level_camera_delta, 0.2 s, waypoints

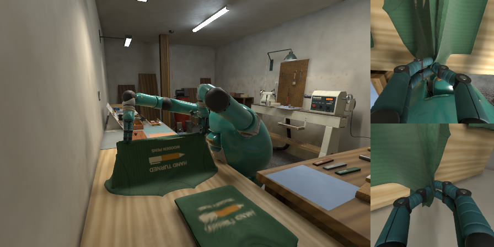R -285 269 834, 5 87 -49, 36 -47 -81, 0, tips 0 -8 145, 12 9 147, -12 10 147. L 97 266 978, -1 100 1, -37 -1 93, 0, tips 0 7 145, 12 -7 146, -12 -7 146. Base. Camera 474, 0 21 98, 100 0 0

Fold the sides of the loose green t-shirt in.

R507474482490499498499t500525486i500480490m500479490 L507474483500500500500t500476486i500518490m500519490
